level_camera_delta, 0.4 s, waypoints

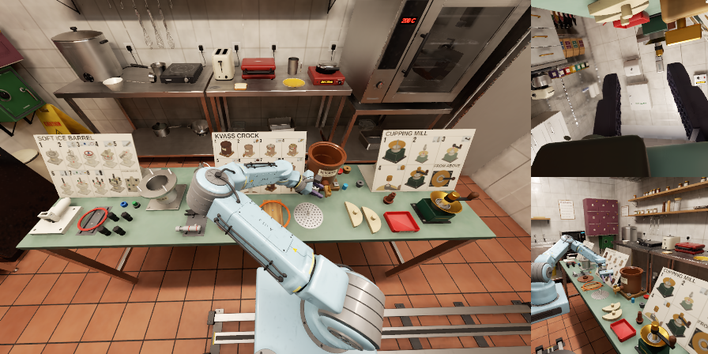R 226 604 431, 85 48 -21, 25 -3 97, 39. Base. Head 0 49. Camera 722, 0 75 66, 100 0 0

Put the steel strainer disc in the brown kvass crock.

R480506487514535535500 B500500500
